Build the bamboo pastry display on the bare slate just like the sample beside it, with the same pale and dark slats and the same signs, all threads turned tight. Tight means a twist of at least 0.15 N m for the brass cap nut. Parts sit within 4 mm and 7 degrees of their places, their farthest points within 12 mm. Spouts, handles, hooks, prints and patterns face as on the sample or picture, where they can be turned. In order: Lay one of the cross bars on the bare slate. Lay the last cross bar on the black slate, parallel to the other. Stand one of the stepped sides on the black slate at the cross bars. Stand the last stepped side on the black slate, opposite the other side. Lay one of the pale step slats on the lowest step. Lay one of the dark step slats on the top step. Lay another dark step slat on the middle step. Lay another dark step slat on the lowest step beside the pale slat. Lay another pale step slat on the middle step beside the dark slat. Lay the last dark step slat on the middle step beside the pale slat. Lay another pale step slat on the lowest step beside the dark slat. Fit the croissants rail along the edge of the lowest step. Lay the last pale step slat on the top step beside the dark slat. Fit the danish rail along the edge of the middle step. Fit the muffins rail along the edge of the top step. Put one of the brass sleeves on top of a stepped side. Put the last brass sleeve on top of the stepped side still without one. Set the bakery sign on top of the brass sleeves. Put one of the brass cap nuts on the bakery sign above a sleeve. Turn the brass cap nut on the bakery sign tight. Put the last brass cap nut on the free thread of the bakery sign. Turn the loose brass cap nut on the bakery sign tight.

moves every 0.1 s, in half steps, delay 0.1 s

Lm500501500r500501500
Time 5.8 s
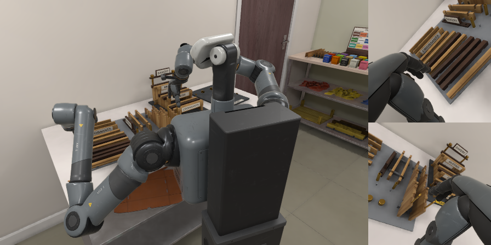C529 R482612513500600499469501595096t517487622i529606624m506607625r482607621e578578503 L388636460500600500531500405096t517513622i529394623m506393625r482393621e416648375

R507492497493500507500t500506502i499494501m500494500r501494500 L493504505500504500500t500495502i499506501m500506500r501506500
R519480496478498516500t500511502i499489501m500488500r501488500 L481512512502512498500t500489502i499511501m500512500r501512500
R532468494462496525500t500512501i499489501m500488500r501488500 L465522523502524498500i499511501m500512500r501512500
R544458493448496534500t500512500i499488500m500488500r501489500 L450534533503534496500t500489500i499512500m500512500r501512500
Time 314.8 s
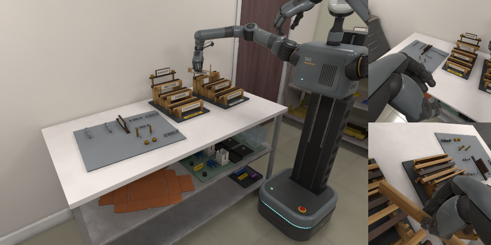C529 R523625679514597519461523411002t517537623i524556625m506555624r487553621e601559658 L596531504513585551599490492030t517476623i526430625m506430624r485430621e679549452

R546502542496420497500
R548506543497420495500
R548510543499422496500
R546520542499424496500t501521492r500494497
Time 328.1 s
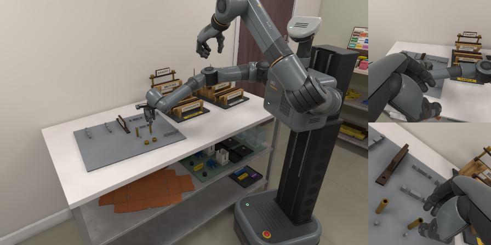C529 R443658548500600506465494593023t517527624i525566624m506566625r486567621e529603572 L523549489530585544590490458030t517476623i526430625m506430624r485430621e582566413

R500500500
hold
R500502500
R501512504 L500500500
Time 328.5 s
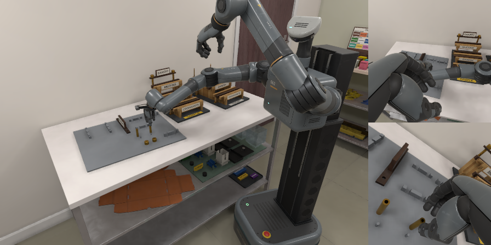C529 R443658548499600506466494594023t517527624i525566624m506566625r486567621e529604572 L523549490530585544590490458030t517476623i526430625m506430624r485430621e582566413

R501522506
R501526504
R502526500
R500524500
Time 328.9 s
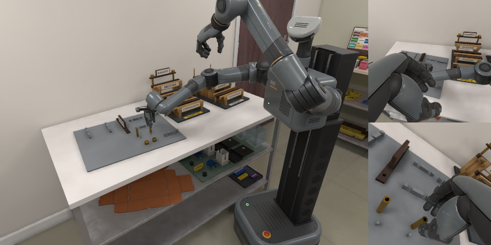C529 R443662549499600506466494594023t517527624i525566624m506566625r486567621e529606572 L523549490530585544590490458030t517476623i526430625m506430624r485430621e582566413

R500518500
R500510500
hold
hold
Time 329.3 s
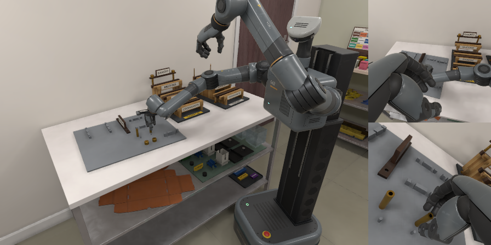C529 R443666549499600506466494594023t517527624i525566624m506566625r486567621e529608571 L523549490530585544590490458030t517476623i526430625m506430624r485430621e582566413

Rt500505500i500497500m500496500r500496500
Rt500506500i500496500m500495500r500495500
Ri500496500m500495500r500495500
Rt500505500i500495500m500495500r500495500
Rt500505500i500495500m500495500r500495500
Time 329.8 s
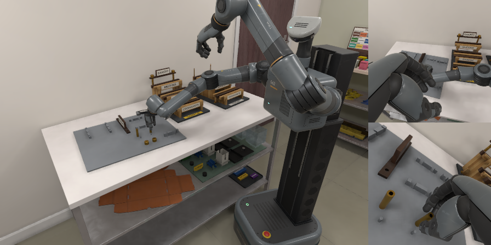C529 R443666548499600506466494594014t517532624i525563625m506562625r486563621e529608571 L523549490530585544590490458030t517476623i526430625m506430624r485430621e582566413

Rt500505500i500495500m500495500r500495500
Rt500505500i500495500m500495500r500495500
Rt500502499i500499499m500499499r501494500
Rt501506498i500498499m500499499
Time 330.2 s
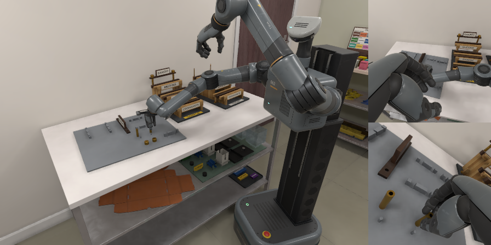C529 R443666549499600506466494594006t517535624i525558625m506557625r487557621e529608571 L523549490530585544590490458030t517476623i526430625m506430624r485430621e582566413

Rt501509496i500497498m500499498
Rt501509497m500498499
Ri500495499m500497499
Rt500504499i500496499
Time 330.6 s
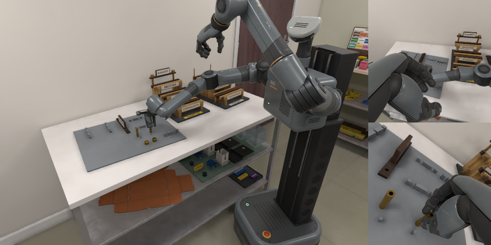C529 R443666549499600506466494594004t517538623i525559624m506558625r487552621e529608571 L523549490530585544590490458030t517476623i526430625m506430624r485430621e582566413

hold
hold
R502480502t501505499i500497499
R503458507502498500500
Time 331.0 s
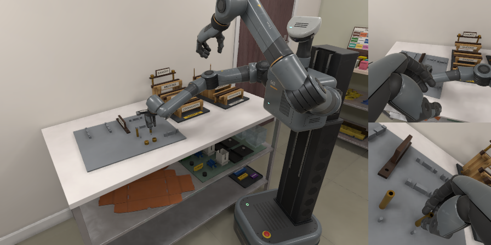C529 R443666549499600506466494594005t516537623i524558624m506558625r487552621e529608571 L523549490530585544590490458030t517476623i526430625m506430624r485430621e582566413

R514436531502494500500
R529426559500488500500e516454601
R539428590498484500500
R547438608498480500500t501507498
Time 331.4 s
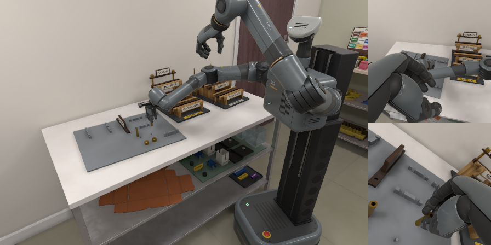C529 R446655555498600507461493592005t517536624i524558624m506557625r487552621e530601584 L523549489530585544590490458030t517476623i526430625m506430624r485430621e582566413

R552448615500478500500t501508498i500496499
R554454617500478500500
R554456617500478500500
R554456615500478500500e602444592
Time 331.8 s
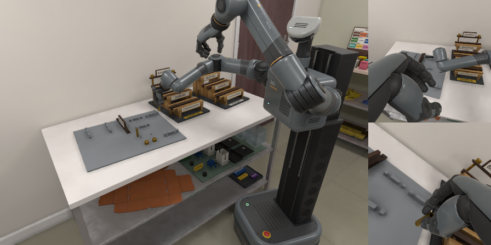C529 R455644576497600505449494586004t517537624i524558625m506558625r487552621e544593611 L523549490530585544590490458030t517476623i526430625m506430624r485430621e582566413

R554456615500478500500
R554456615500478500500
R554458617500476498500
R552458617500476498500
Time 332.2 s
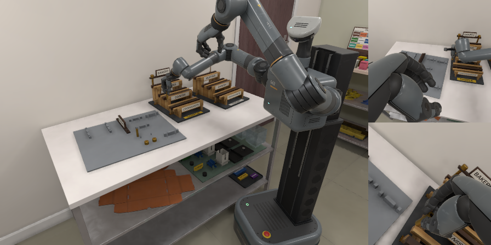C529 R468635604496600504434494575004t517537624i524558625m506558625r487552621e567581628 L523549490530585544590490458030t517476623i526430625m506430624r485430621e582566413

R552458617502478500500
R553458619502480500500
R553458619500478500500
R554458617500478500500
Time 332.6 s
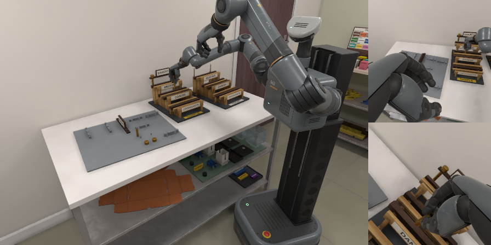C529 R480626629496600503422495563004t517537624i524558625m506558625r487552621e590570633 L523549490530585544590490458030t517476623i526430625m506430624r485430621e582566413

R554458617500478500500e568486496
R554456617500478498500
R553458619500480498500
R553458619502480498500
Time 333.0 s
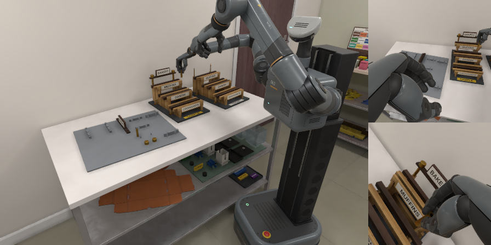C529 R491617654495600501413495549004t517537624i524558625m506558625r487552621e605566632 L523549490530585544590490458030t517476623i526430625m506430624r485430621e582566413

R554460617502478498500
R555462619502478498500
R554474617500478498500
R551488610500478498500
